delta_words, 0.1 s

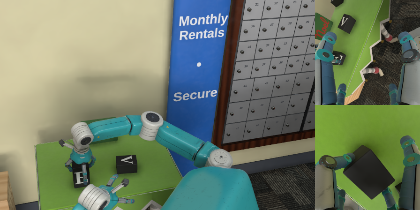R -271 1078 1236, -13 96 24, 91 2 41, 62, tips 0 -38 123, 75 0 122, 0 38 123, -75 0 122. L -118 998 993, 17 67 72, 97 0 -23, 126, tips 0 73 123, 73 0 123, 0 -73 123, -73 0 123. Camera 1769, 2 53 85, 100 -4 0

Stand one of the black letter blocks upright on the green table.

R down 2 near 1 tipaway 0 close 15t500506499i500500501m500491498r500500500 L right 0
